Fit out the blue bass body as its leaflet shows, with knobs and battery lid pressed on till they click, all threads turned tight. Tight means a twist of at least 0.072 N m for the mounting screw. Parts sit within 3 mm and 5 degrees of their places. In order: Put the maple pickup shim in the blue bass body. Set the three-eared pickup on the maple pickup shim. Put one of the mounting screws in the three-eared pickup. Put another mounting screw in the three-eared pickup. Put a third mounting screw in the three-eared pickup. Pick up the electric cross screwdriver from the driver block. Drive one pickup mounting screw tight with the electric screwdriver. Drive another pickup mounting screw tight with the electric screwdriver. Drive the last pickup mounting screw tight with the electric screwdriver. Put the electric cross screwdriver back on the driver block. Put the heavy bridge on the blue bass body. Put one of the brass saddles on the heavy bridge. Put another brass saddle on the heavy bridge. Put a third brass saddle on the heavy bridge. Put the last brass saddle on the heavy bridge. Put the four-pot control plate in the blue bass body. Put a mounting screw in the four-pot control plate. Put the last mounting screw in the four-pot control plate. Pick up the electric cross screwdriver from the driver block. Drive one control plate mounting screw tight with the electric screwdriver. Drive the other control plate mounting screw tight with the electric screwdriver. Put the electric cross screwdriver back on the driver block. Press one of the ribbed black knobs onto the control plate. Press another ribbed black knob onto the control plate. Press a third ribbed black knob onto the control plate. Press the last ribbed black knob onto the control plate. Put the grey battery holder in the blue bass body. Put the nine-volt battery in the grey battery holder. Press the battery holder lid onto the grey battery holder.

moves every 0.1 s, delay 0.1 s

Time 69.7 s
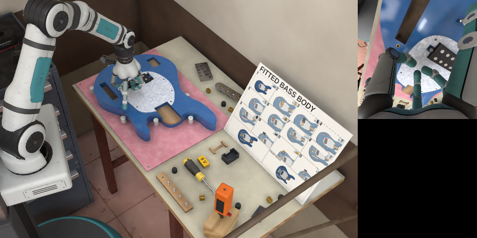C548 R444817574500600500597500525018t500483632i613464629m510514633r490514633l387463629e404684512

R518501450500502500500
R519502451499502500500
R519502451499502499500
R519502450500503499500
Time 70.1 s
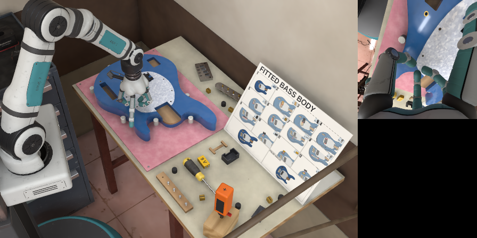C548 R452819553500600500598500522018t500483632i613464629m510514633r490514633l387463629e406680502

R519502450500503500500
R519502450499502500500
R518502451499502500500
R518502451499502500500
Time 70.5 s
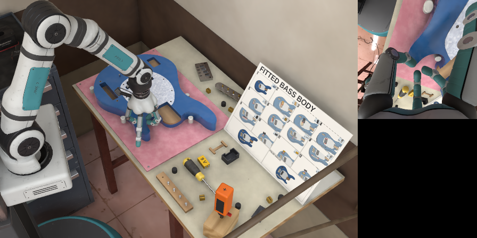C548 R461820531499600501598501518018t500483632i613464629m510514633r490514633l387463629e409678493

R519502450499502499500
R519502451500502499500
R519502451500503500500
R519502450
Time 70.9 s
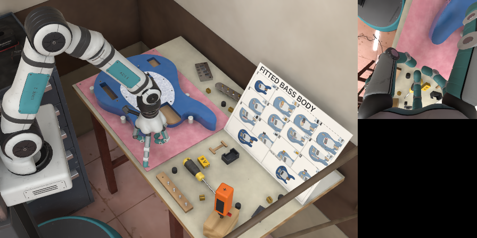C548 R470821507499600501599501514018t500483632i613464629m510514633r490514633l387463629e412678484

R519503450499502499500
R518503451499502499500
R518504453499502500500
R517506456499502500500
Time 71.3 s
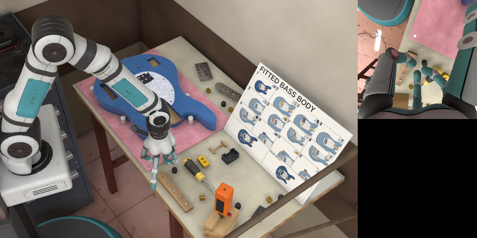C548 R477823488499600501599501512018t500483632i613464629m510514633r490514633l387463629e417679476

R511509468
R506510482499501499500
R502507493
R500502498
